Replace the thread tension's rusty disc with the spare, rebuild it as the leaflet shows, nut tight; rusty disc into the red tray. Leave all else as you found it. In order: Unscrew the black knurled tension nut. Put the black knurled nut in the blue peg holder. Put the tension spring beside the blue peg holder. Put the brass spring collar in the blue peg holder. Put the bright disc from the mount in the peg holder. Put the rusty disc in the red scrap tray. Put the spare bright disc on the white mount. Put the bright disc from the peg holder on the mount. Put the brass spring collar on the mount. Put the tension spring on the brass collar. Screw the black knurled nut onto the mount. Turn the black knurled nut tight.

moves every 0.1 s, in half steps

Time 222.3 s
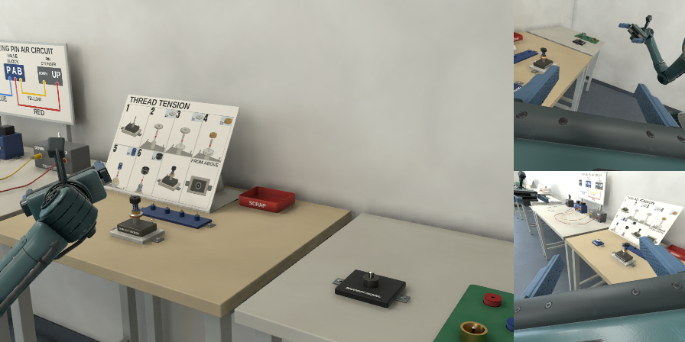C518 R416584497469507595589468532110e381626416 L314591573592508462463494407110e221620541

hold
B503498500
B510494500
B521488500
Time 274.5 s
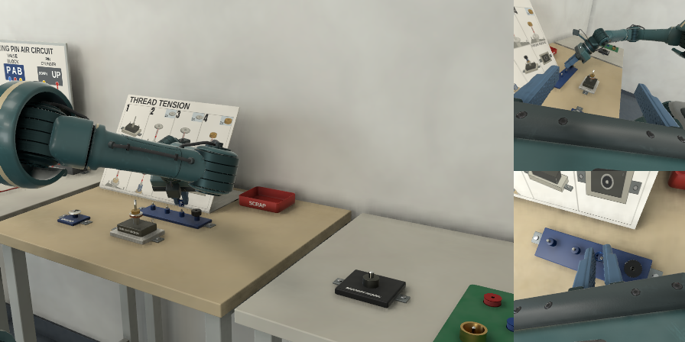C518 R449637622504577564600500494013e478587518 L352591626592507462463493407110e269617586

R498508502
R496518502
R498522500
R500520500
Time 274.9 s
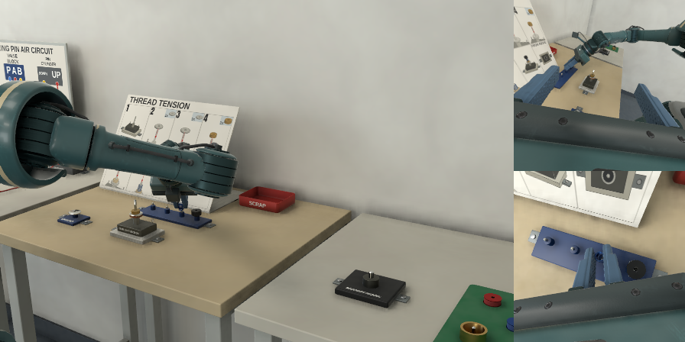C518 R449640622504577564600500494013e477588519 L352591626592507462463493407110e269617586

R500514500
hold
hold
R500502500500500500513
hold
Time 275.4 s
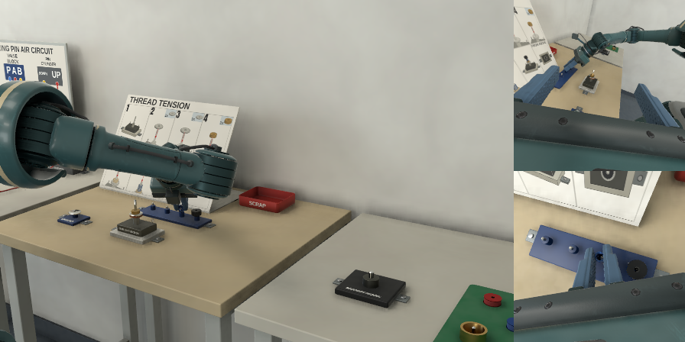C518 R449641622504576564600500494015e477589519 L352591626592507462463493407110e269617586

R500502500
hold
R500488500
R500470500
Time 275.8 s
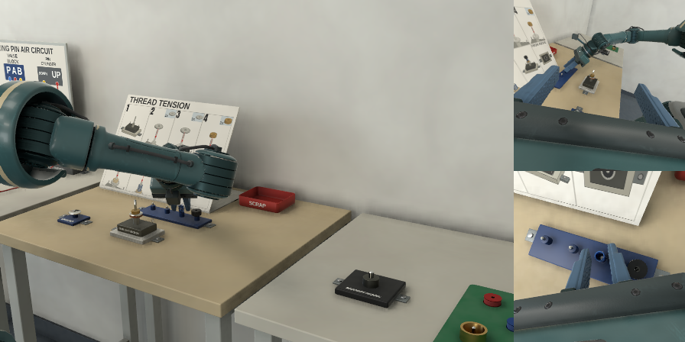C518 R448641622504576564600500494025e477589519 L352591626592507462463493407110e269617586

R498444498
R493424493
R480420478498500500504
R463428461e511470487
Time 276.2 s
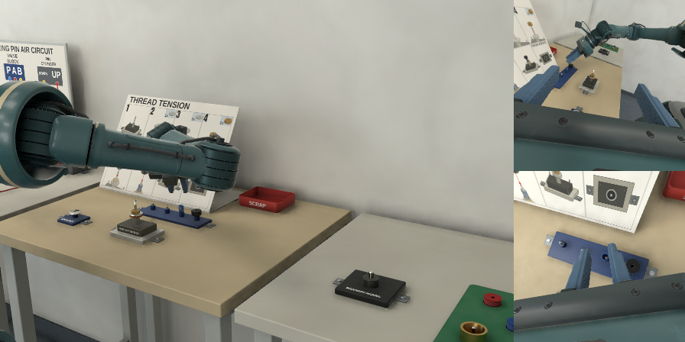C518 R447626620504577564600500494029e479584518 L352591626592507462463493407110e269617586

R447450446500500500500e510478481
R436474435e507490481
R434494431500500500504e503498486
R434502431e501506488
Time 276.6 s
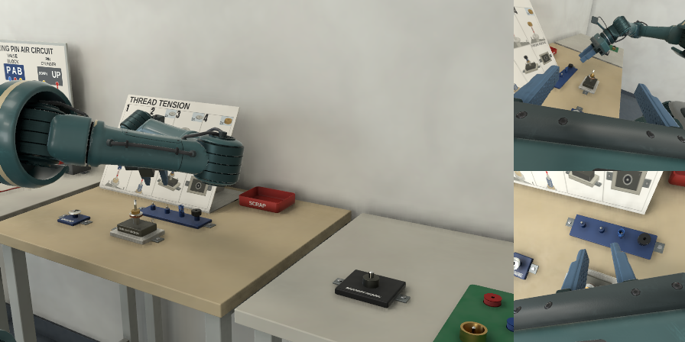C518 R434619607504576564600500494033e481581514 L352591626592507462463493407110e269617586

R443510438e499512492
R454520454
R472534472
R487546487
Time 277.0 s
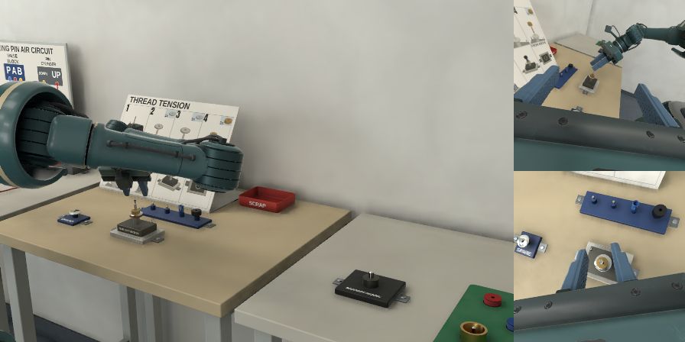C518 R425623596504576564600500494033e480584513 L352591626592507462463493407110e269617586

R498546496
R500540500
R500526500
R500512500
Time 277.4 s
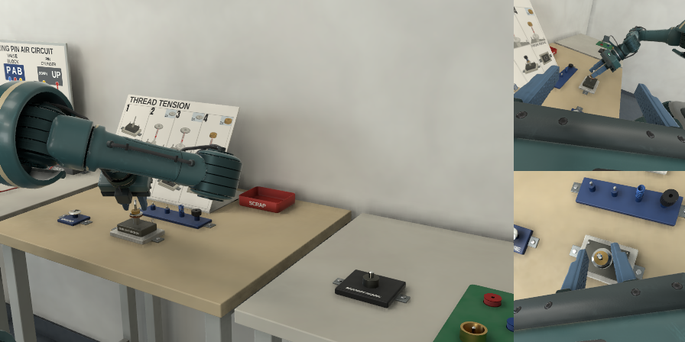C518 R424631596504577564600500494033e479588512 L352591626592507462463493407110e269617586

hold
hold
R500500500500500500467
hold
hold
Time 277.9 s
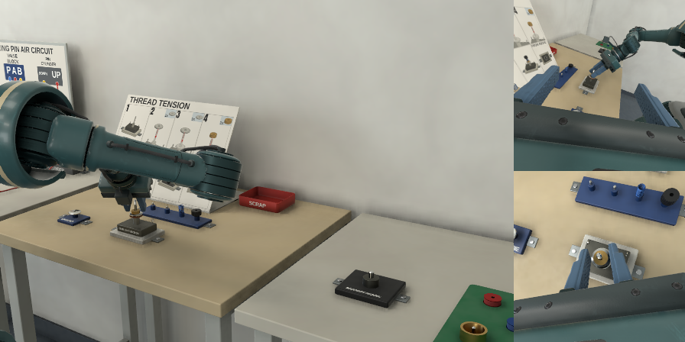C518 R424632596504576564600500494023e479588512 L352591626592507462463493407110e269617586

hold
hold
hold
R500498500
R500484500
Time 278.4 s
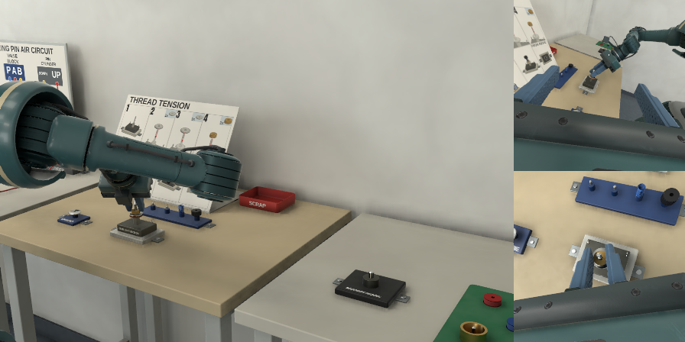C518 R424632596504577564600500494019e479588512 L352591626592507462463493407110e269617586

R500468500
R500452500
R502446504
R508452519
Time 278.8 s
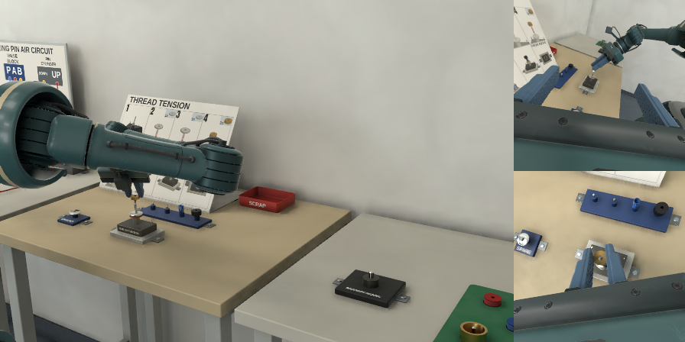C518 R425623596504576564600500494019e480584513 L352591626592507462463493407110e269617586

R515464537e500480522
R527478562e496484530
R535490581e491492539
R540500591
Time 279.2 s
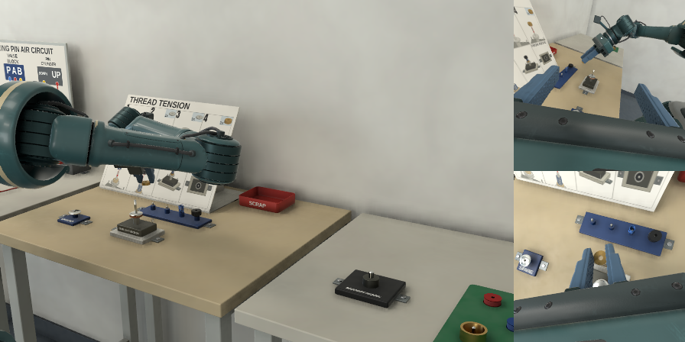C518 R430618611504577564600500494019e479581519 L352591626592507462463493407110e269617586

R540510591
R535532581
R530554568
R520574545
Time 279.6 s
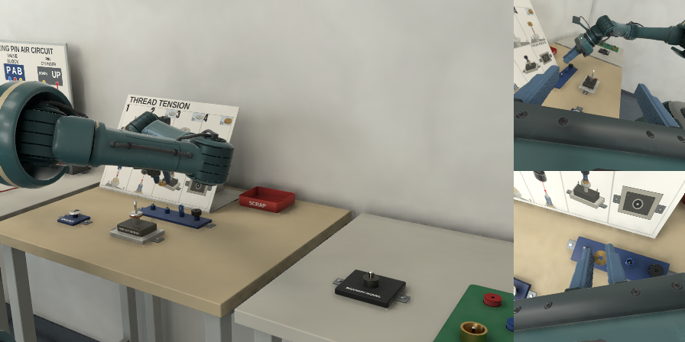C518 R437625627504577564600500494019e475584527 L352591626592507462463493407110e269617586

R512580525
R505566508
R500544500
R498520498
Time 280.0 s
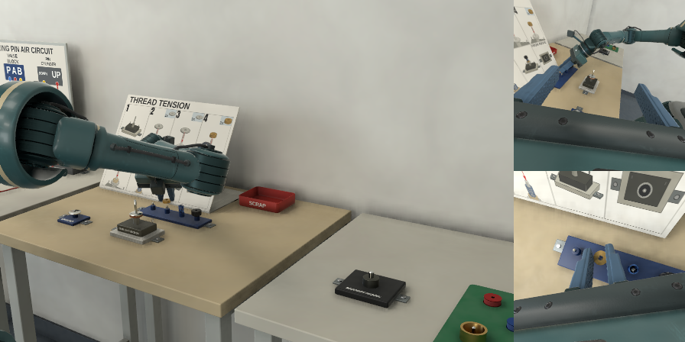C518 R438637629504576564600500494019e473590528 L352591626592507462463493407110e269617586

R500506500
hold
hold
R500506500
R500514500
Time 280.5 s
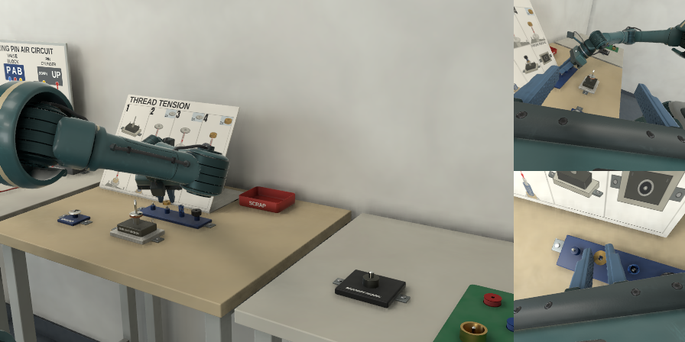C518 R438638629504576564600500494019e473591528 L352591626592507462463493407110e269617586

R500518500
R500516500e498500502
R498510498
hold
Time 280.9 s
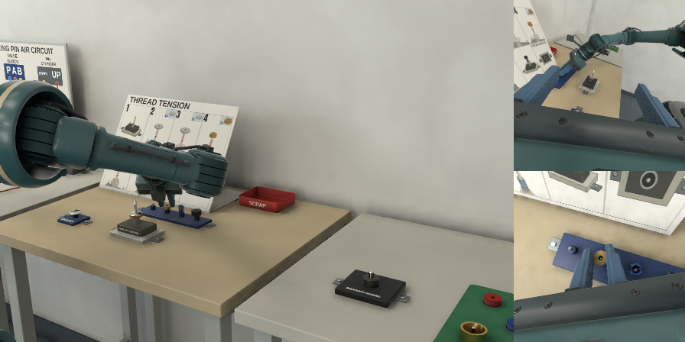C518 R438641629504576564600500494019e473591528 L352591626592507462463493407110e269617586

hold
hold
R500500500500500500514
hold
hold
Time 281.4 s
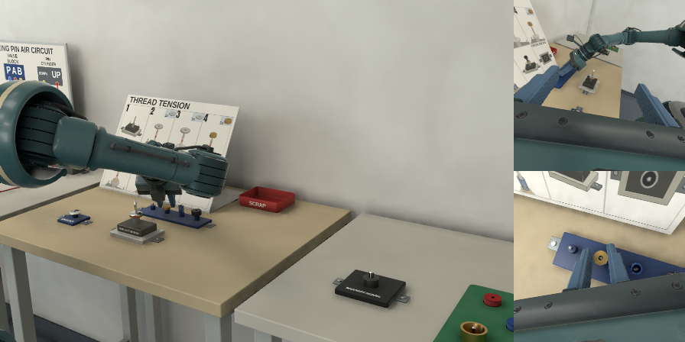C518 R438641629504576564600500494023e473591528 L352591626592507462463493407110e269617586

hold
hold
hold
R500496500
R500486500
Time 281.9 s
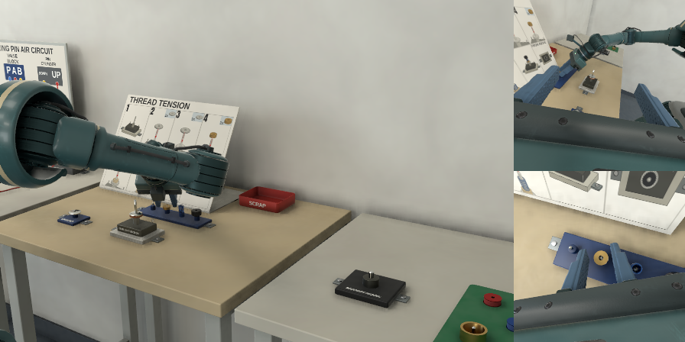C518 R438640629504576564600500494033e473591528 L352591626592507462463493407110e269617586

R500464498500500500503
R500436496
R493418483
R483416459
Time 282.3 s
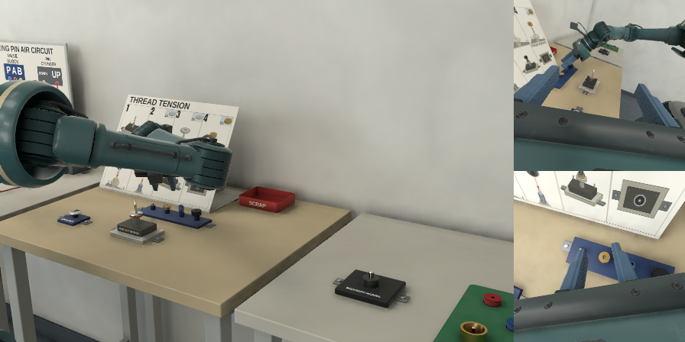C518 R437627626504576564600500494036e475587527 L352591626592507462463493407110e269617586

R473436436498500500504
R465460419e521476462
R460484407500500500503
R458498403
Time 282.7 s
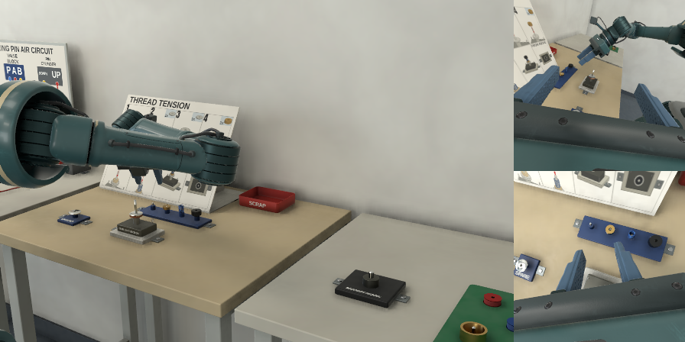C518 R430619609504576565600500494043e479582520 L352591626592507462463493407110e269617586

R463510413
R470522432
R482536457
R493550483
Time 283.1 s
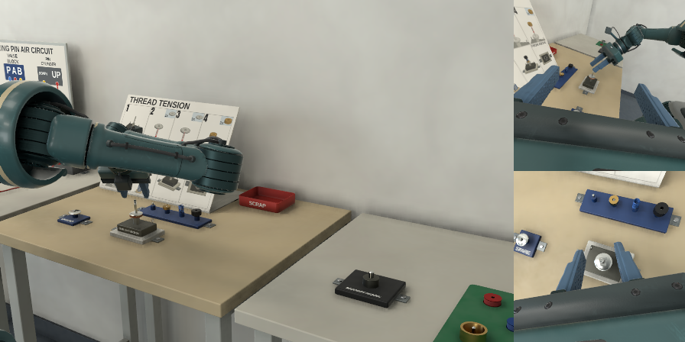C518 R425625596504576565600500494043e480584513 L352591626592507462463493407110e269617586

R498554496
R500546500
R500530498
hold
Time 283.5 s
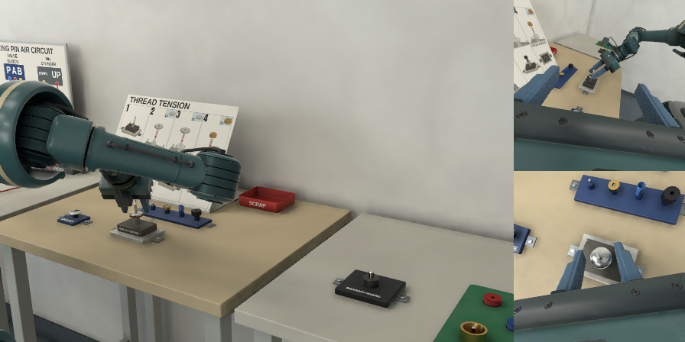C518 R425633596504577564600500494043e479588511 L352591626592507462463493407110e269617586

hold
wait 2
R500500500500500500460
R500500500500500500460
R500500500500500500460
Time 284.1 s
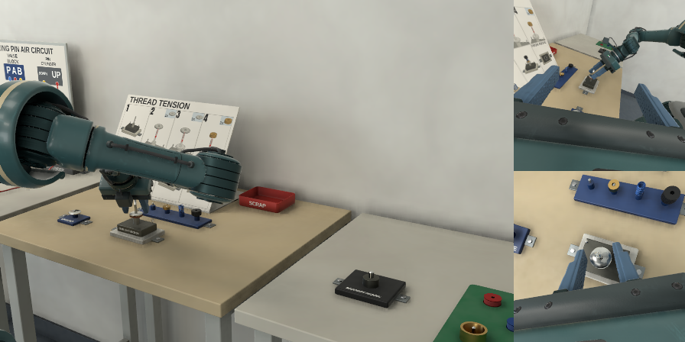C518 R425633596504576564600500494034e479588511 L352591626592507462463493407110e269617586

R500500500500500500466
hold
hold
R500498500
R500482502
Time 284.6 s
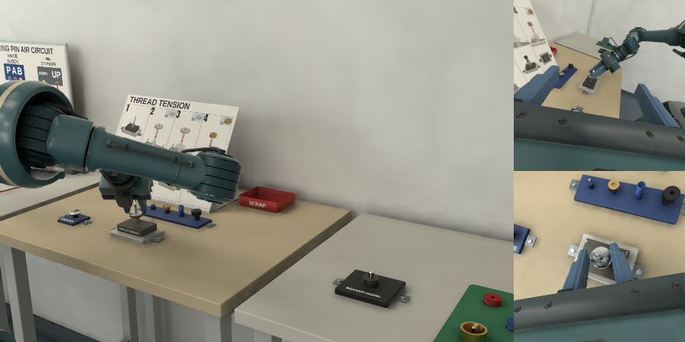C518 R425633596504577564600500494031e479588511 L352591626592507462463493407110e269617586

R500464502
R500448500e505472510
R500442504
R502448522
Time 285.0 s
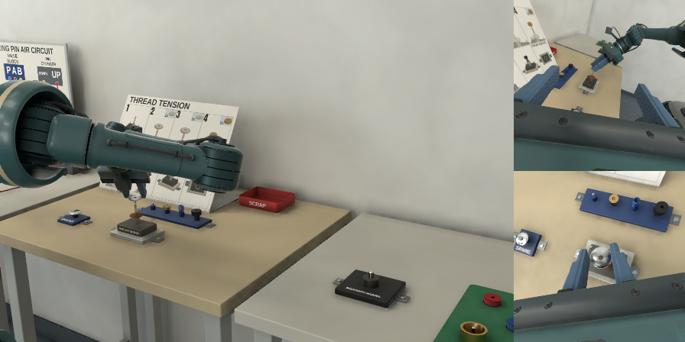C518 R425623596504577564600500494031e480584513 L352591626592507462463493407110e269617586

R504462546
R506480574
R508490596
R509498606
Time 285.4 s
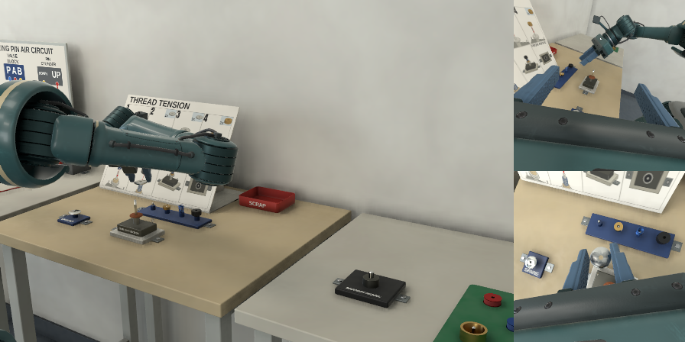C518 R426618613504577564600500494031e477583523 L352591626592507462463493407110e269617586

R511508605e471502567
R510526598
R509550586
R505572560
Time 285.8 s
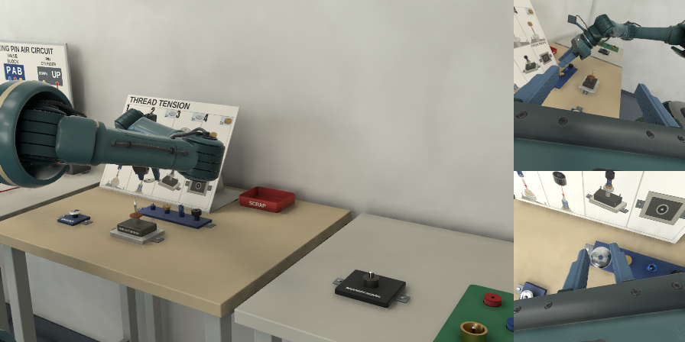C518 R428625633504577564600500494031e471585536 L352591626592507462463493407110e269617586

R503582534
R501570514
R500550504
R500524498
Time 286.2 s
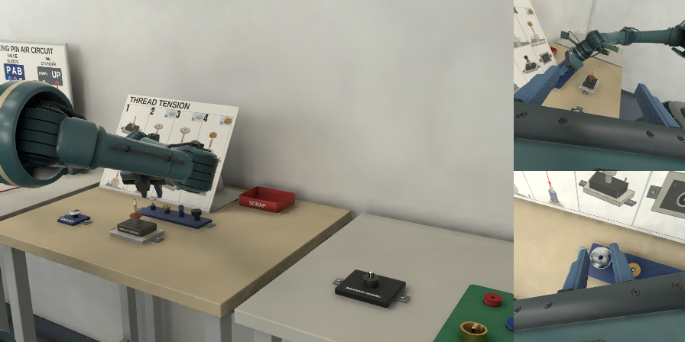C518 R428637636504577564600500494031e467592538 L352591626592507462463493407110e269617586

R500508498
hold
hold
R500508498
R500514498
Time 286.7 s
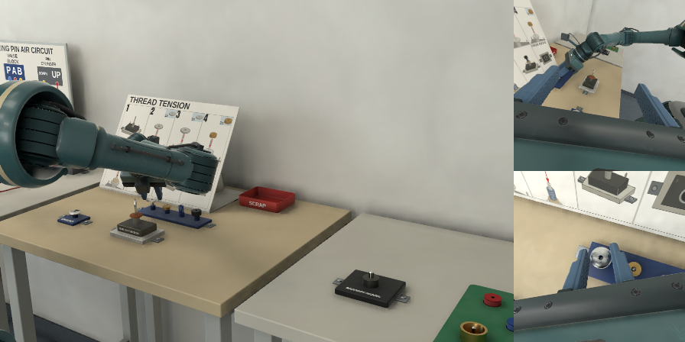C518 R428639636504576564600500494031e467592537 L352591626592507462463493407110e269617586

R500518500
R500516500
R500510500
hold
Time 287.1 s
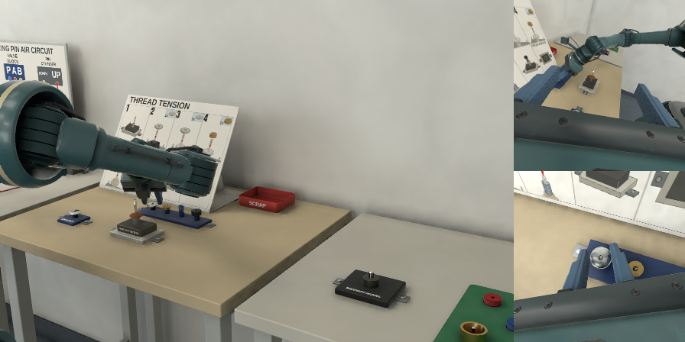C518 R428641636504576564600500494031e466594537 L352591626592507462463493407110e269617586

hold
R500500500500500500511
hold
hold
hold
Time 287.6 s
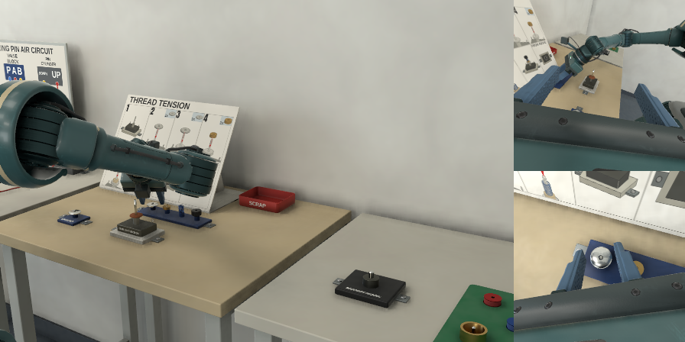C518 R428641636504576564600500494042e466594537 L352591626592507462463493407110e269617586

R500496500
R500490500
R500468498
R502438496e512468503
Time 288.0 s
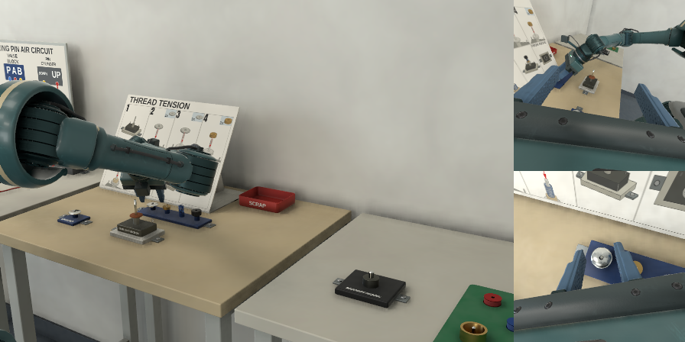C518 R428638635504576564600500494042e467593537 L352591626592507462463493407110e269617586

R498416480
R496412452
R494430424
R492458402
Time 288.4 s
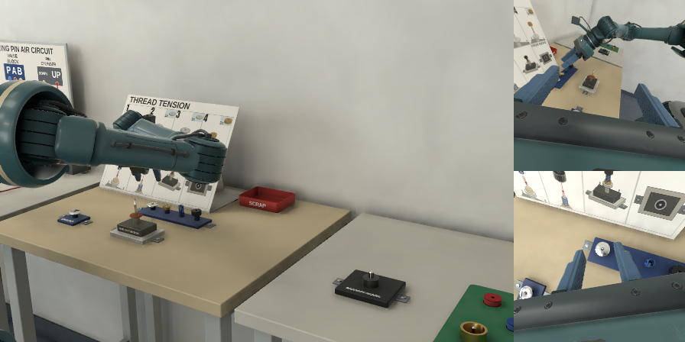C518 R427621626504576565600500494042e473585532 L352591626592507462463493407110e269617586

R489484389498500500503
R489500385e530490427
R490512397e525492432
R491522416e517498442
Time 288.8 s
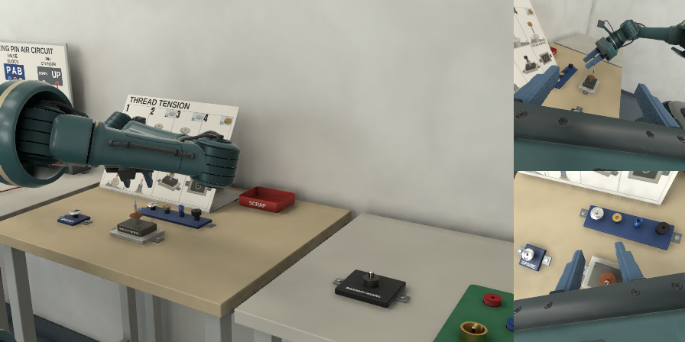C518 R425620603504576564600500494045e479583518 L352591626592507462463493407110e269617586

R496538446
R498554476
R500558494
R500552500
